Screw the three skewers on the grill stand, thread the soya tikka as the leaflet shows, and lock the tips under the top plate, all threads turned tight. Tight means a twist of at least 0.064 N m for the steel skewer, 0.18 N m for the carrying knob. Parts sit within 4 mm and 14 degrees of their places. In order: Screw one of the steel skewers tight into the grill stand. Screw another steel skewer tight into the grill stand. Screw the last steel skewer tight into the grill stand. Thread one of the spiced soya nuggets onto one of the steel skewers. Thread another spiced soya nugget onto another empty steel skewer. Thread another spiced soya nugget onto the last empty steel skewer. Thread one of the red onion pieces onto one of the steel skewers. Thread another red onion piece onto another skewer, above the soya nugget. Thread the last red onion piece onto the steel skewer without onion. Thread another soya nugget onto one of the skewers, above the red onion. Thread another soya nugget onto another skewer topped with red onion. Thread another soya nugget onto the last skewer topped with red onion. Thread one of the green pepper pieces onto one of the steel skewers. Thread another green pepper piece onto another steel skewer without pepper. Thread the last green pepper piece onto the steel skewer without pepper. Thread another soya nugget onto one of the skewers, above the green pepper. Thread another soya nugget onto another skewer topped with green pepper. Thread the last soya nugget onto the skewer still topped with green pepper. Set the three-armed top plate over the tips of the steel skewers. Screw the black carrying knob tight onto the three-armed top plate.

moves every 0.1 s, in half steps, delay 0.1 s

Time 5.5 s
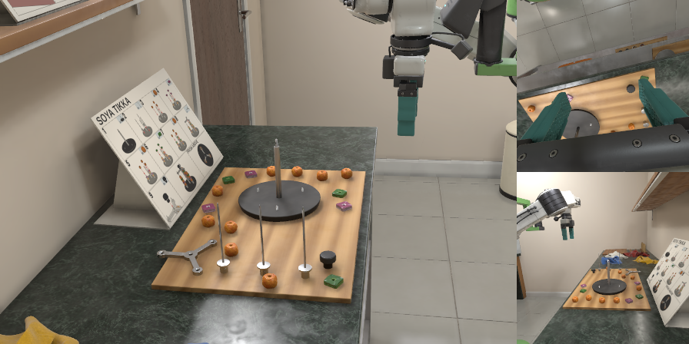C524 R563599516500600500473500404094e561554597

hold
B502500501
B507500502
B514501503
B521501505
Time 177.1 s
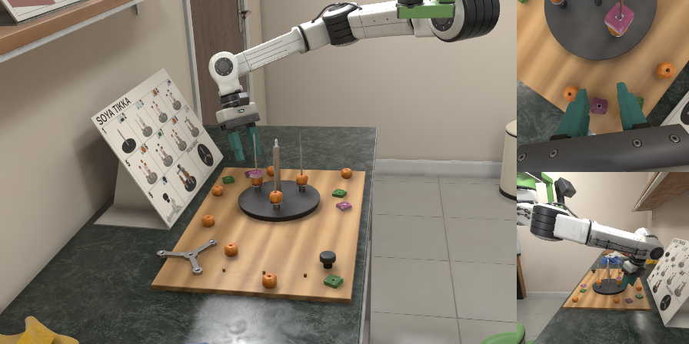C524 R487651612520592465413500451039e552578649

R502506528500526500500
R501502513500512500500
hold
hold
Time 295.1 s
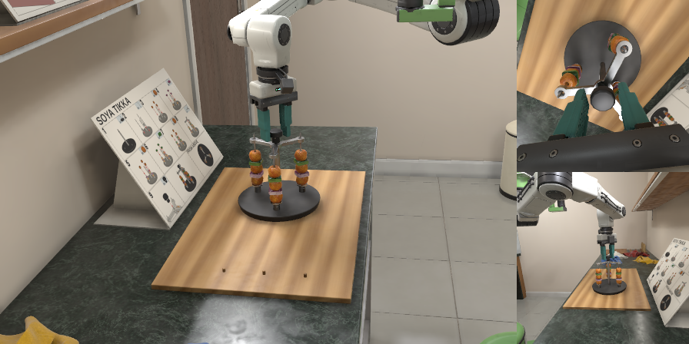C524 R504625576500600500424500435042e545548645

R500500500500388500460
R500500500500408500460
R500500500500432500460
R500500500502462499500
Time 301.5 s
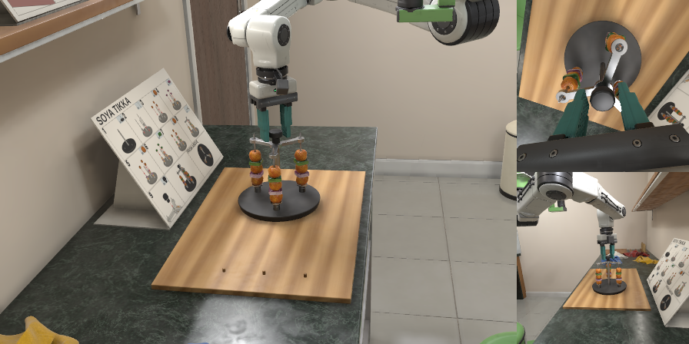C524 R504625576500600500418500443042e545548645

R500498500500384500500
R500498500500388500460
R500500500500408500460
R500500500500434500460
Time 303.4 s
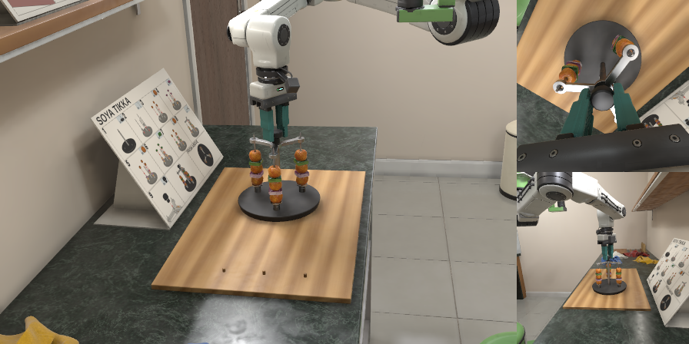C524 R504625576500600500410500457030e545547645

R500500500500616500500
R500500500500616500500
R499500498500616500500
R499500498500616500500
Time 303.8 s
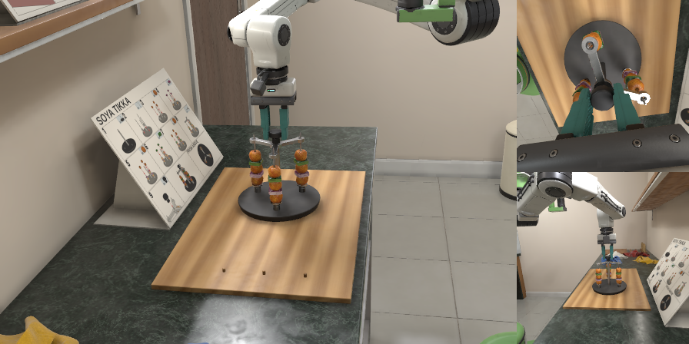C524 R504625576500600500408500539030e545545644

R499500498500616500500
R500500500500616500500
R500500500500616500500
R500500500500616500500
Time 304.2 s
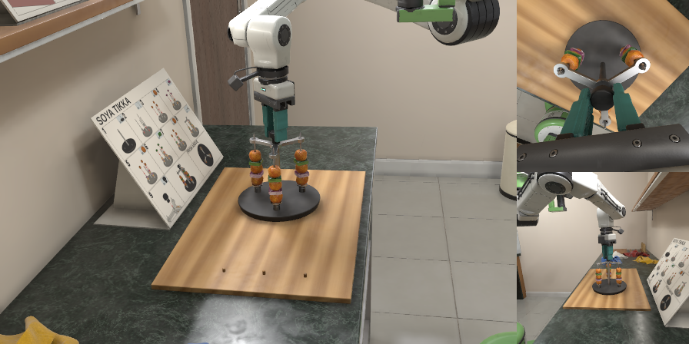C524 R504625576500600500468500595030e545542643

R498500501500616500500
R498500501500616500500
R498500501500616500500
R498500501500616500500
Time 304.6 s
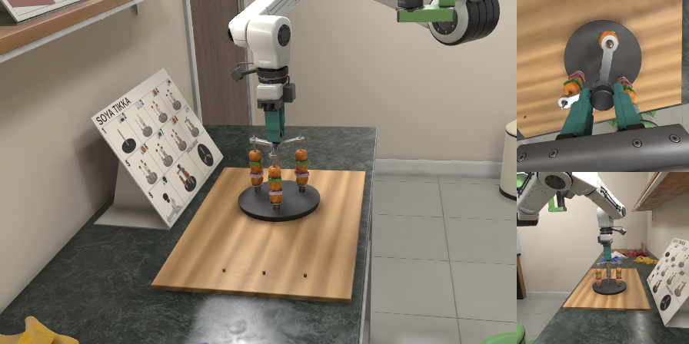C524 R504625576500600500549500587030e544538642

R498500501500616500500
R498500501500616500500
R498500501500616500500e498484492
R501500502500612500500
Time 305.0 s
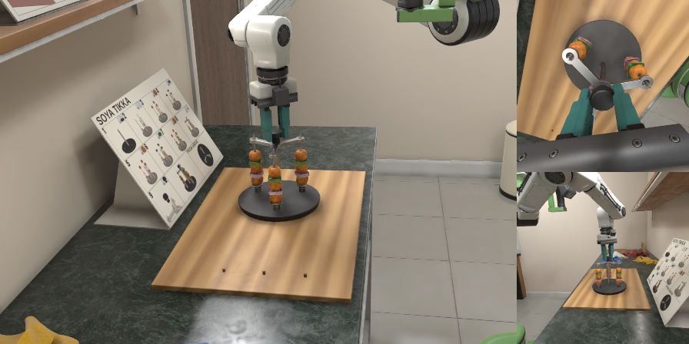C524 R504625576500600500598500521030e544534640

R501500502502592499500
R501500502502568499512
R501500502500538500500
hold
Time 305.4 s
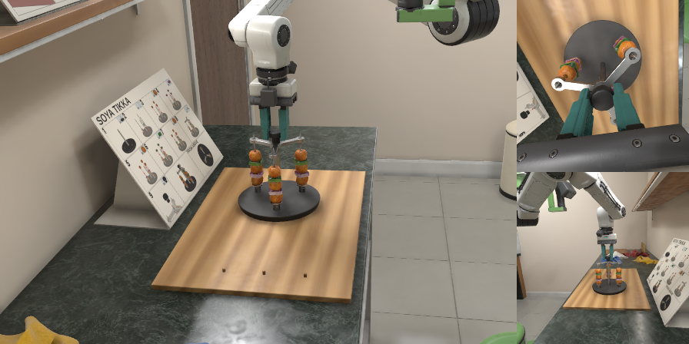C524 R504625576500600500592500462030e544531639

hold
hold
hold
R500498500500494500500
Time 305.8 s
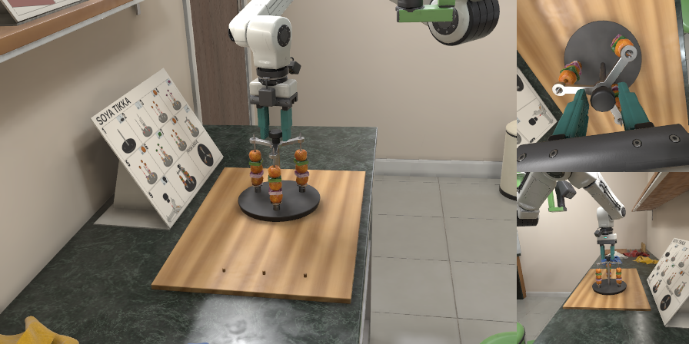C524 R504625576500600500592500460042e544531639

R500498500500472500500
R500500500500444500500
R500500500500414500500
R500500500500396500500
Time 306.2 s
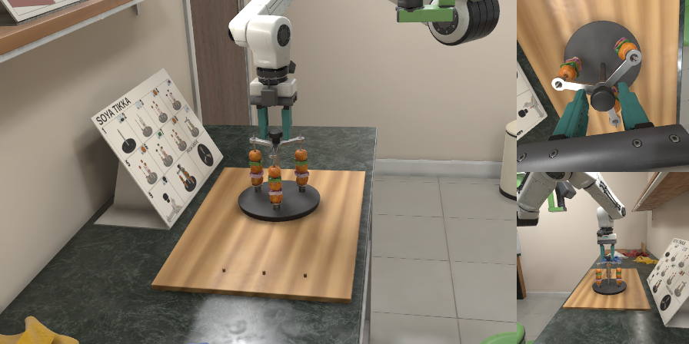C524 R504625576500600500599500487042e544533640

R500500500500388500500
R500500500500384500500
R502500499500384500500
R502498499501384502500
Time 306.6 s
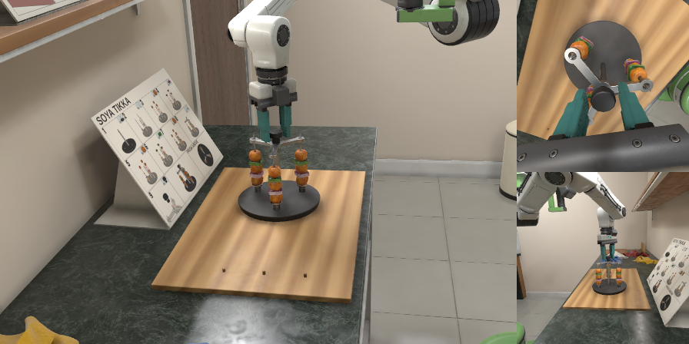C524 R504625576500600500577500564042e544538642

R500498500501384502500
R500500500500384500500
R500500500500384500500
R500500500500384500500
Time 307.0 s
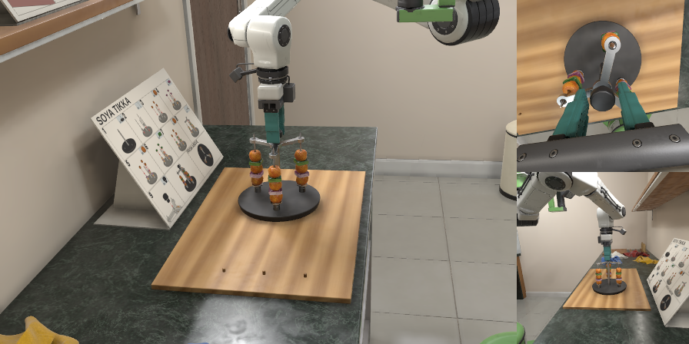C524 R504625576500600500503500600042e545541643

R500500500500384500500
R500498500500386500500
R500498500500386500500
R502500499500384500500
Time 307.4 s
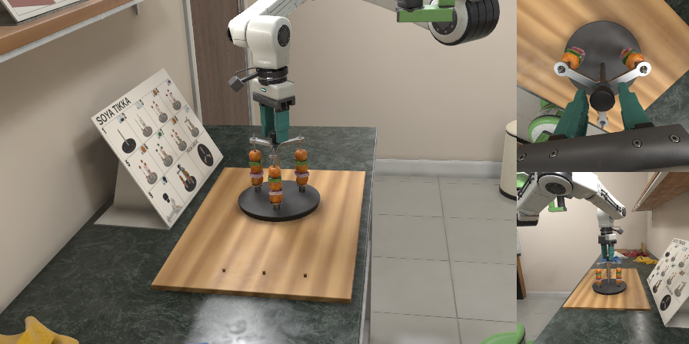C524 R503625576500600500428500569042e545544644

R500500500500384500500
R500500500500384500500
R500500500500384500500
R502500499500384500500
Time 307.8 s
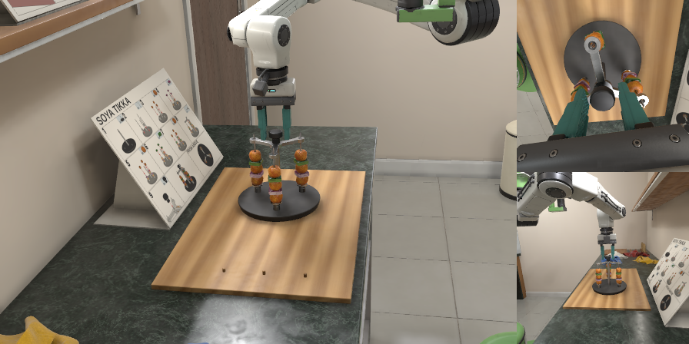C524 R503625576500600500400500503042e545546645

R502498499500384500500
R500498500500384500500
R500500500500384500500
R500500500500388500460
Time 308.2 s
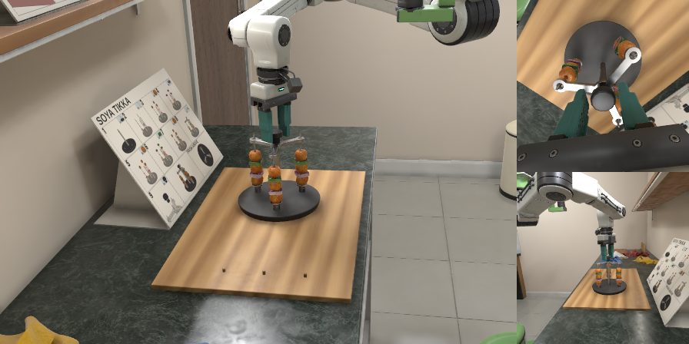C524 R504625576500600500440500420042e545549645

R500500500500408500460
R500498500500434500460
R500500500500464500500
hold
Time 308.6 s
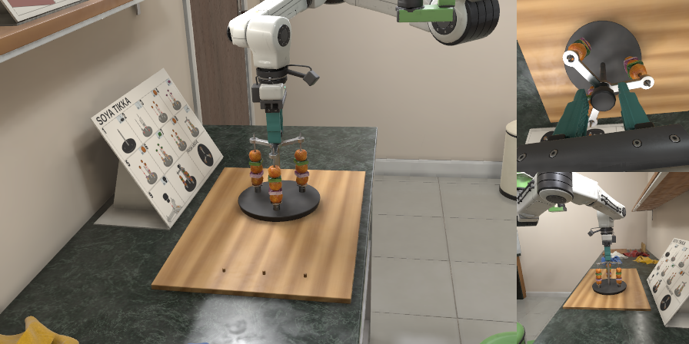C524 R504625576500600500495500400042e545550646

R500500500500498500463
hold
hold
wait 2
R500498500500528500500
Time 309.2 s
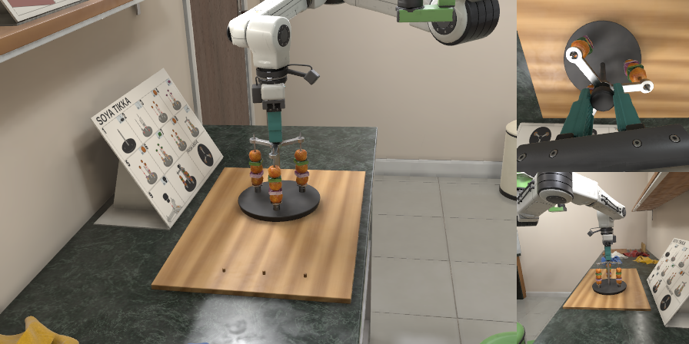C524 R504625576500600500498500400030e545550646

R500498500500560500500
R500498500500588500500
R500498500500604500500
R500498500500612500500
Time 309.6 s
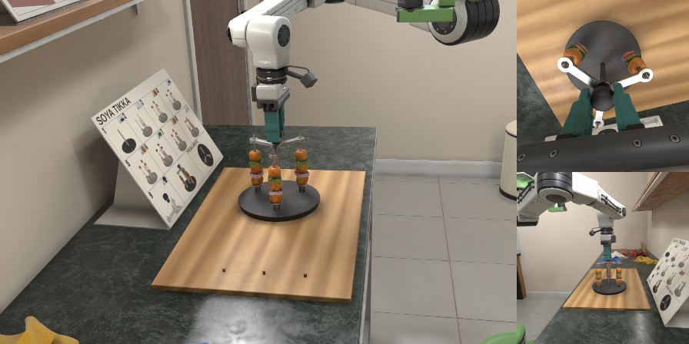C524 R504625576500600500452500412030e545549645

R500498500500616500500
R500498500500616500500
R500500500500616500500
R500500500500616500500
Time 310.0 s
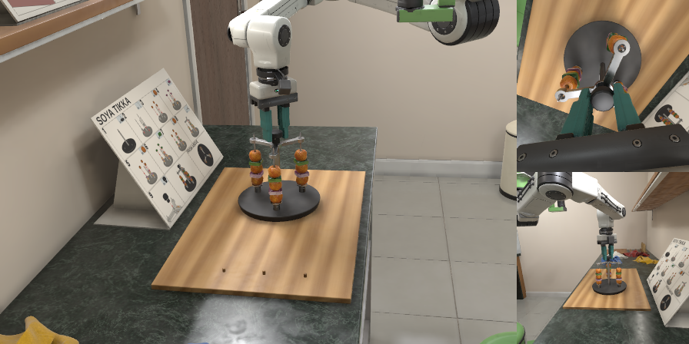C524 R504625576500600500406500467030e545547645

R500500500500616500500
R500500500500616500500
R500500500500616500500
R500500500500616500500
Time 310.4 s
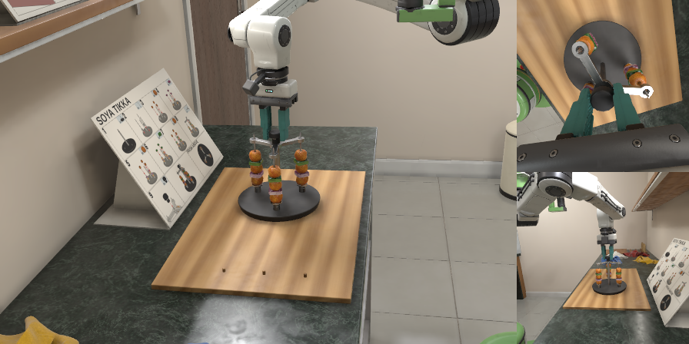C524 R504625576500600500418500557030e545544644

R500500500500616500500
R500500500500616500500
R500500500500616500500
R500500500500616500500
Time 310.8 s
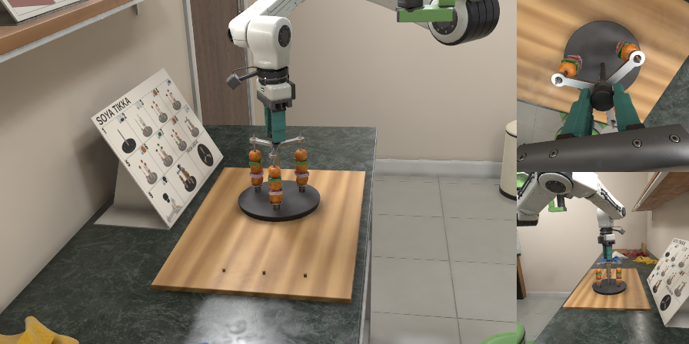C524 R504625576500600500488500599030e544541643

R500500500500616500500
R500500500500616500500
R500500500500616500500
R500500500500616500500e501488497
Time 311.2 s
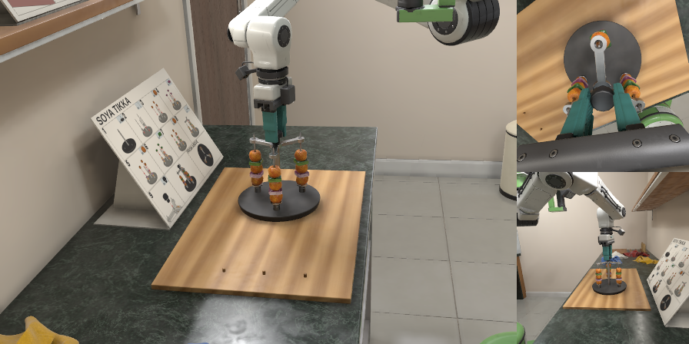C524 R504625576500600500566500575030e544537641

R500500500500616500500
R500500500500616500500
R500500500500612500500
R500500500500592500500
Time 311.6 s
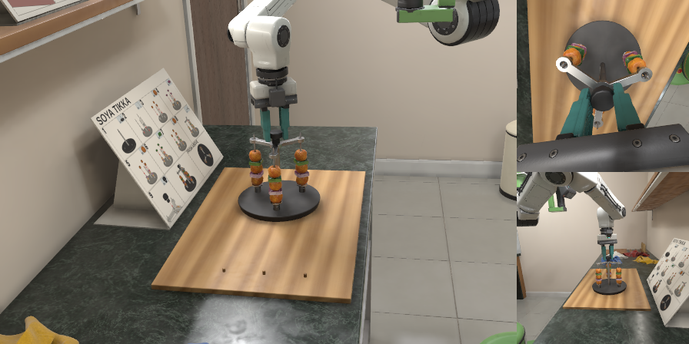C524 R504625576500600500600500500030e544534640

R500500500500566500512
R500500500500536500500
R500500500500514500500
hold
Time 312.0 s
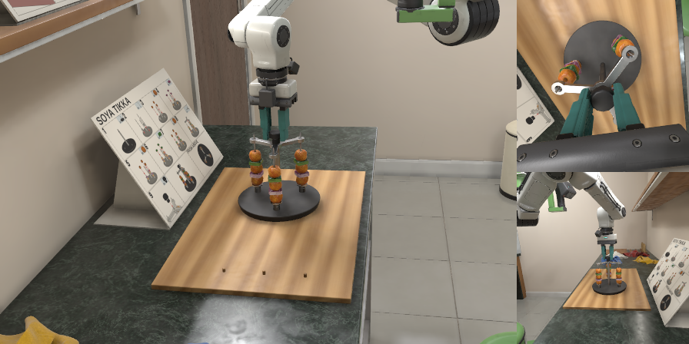C524 R504626576500600500592500460037e544532639

R500498500
hold
R500498500501494502500
R500500500500472500500
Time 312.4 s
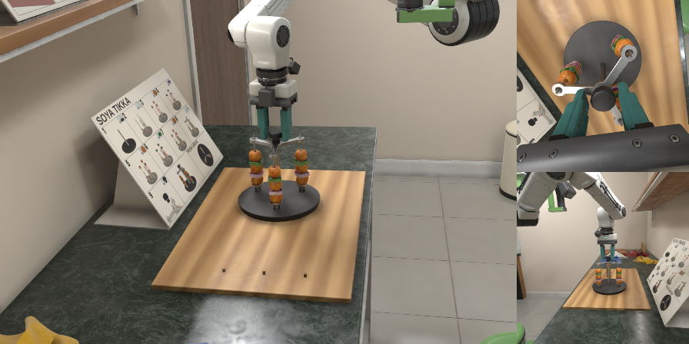C524 R503625576500600500592500461042e544532639

R500500500500444500500
R500500500500414500500
R502498499500394500500
R502500499500386500500
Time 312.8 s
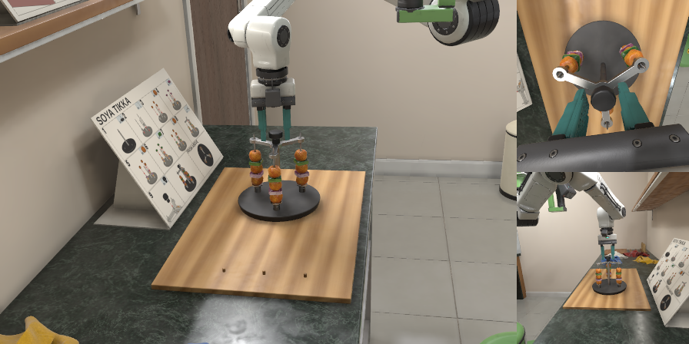C524 R504625576500600500599500517042e544535641

R501500502500386500500
R500500500500386500500
R500498500500384500500
R500500500500384500500
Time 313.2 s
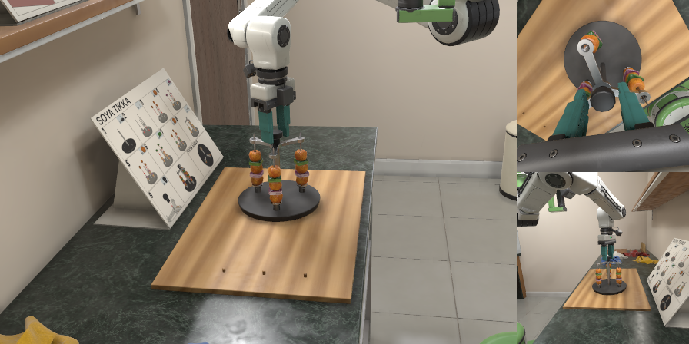C524 R504625576500600500553500585042e544539642

R500500500500384500500
R500498500500384500500
R502500499500384500500
R500500500500384500500
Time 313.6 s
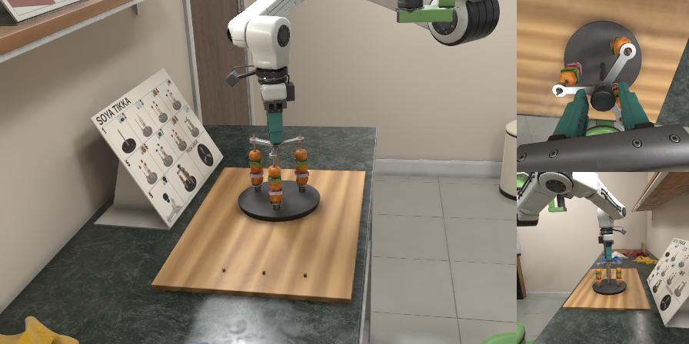C524 R504625576500600500472500596042e544543643

R500500500500384500500
R500498500500384500500
R502500499500384500500
R500500500500386500500
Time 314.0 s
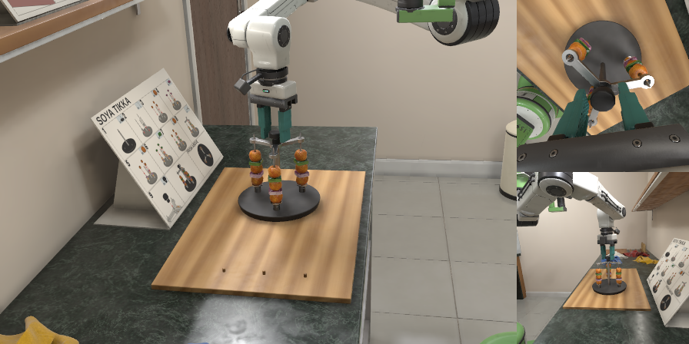C524 R504625576500600500410500543042e545546644

R500500500500386500500
R500498500500384500500
R502498499500384500500
R500500500500384500500
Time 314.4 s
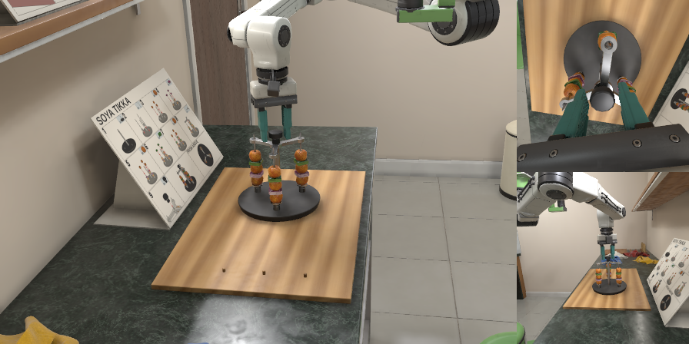C524 R504625576500600500408500461042e545548645

R500500500500384500500
R500500500500384500500
R500500500500388500460
R500500500500408500460
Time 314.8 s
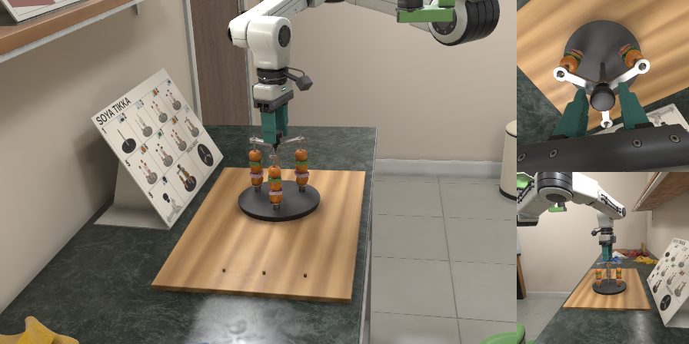C524 R503626576500600500467500406042e545550646

R500498500500434500460
R502498499502464499500
R502500499502486499462
R500500500
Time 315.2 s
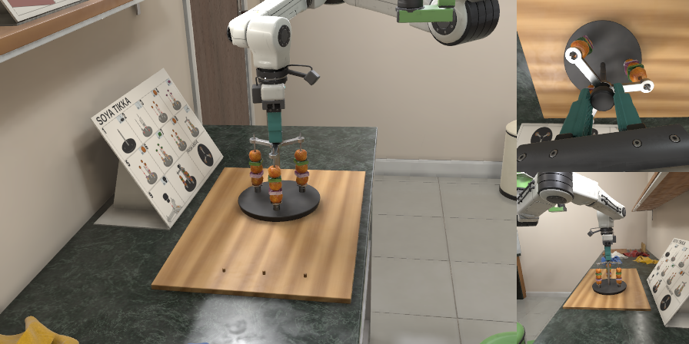C524 R503625576500600500497500400031e545550646

hold
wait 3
R500500500500528500500
R500500500500558500500
R500500500500586500500
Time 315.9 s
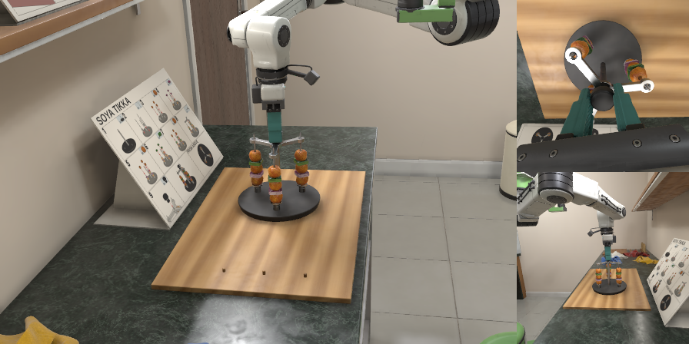C524 R503625576500600500485500401030e545550645

R500500500500604500500
R500500500500612500500
R500500500500612500500
R500500500500612500500
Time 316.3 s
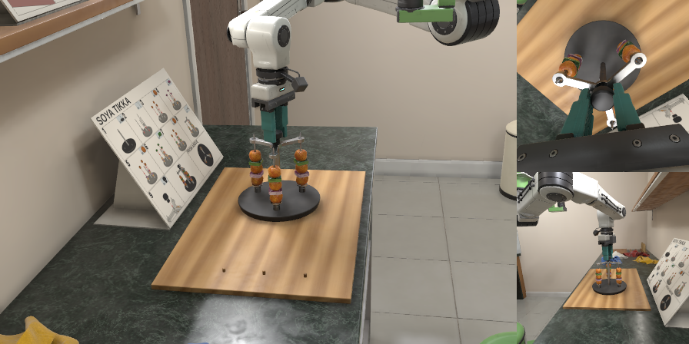C524 R504625576500600500422500438030e545548645

R500500500500614500500
R500500500500614500500
R500500500500612500500
R500500500500612500500
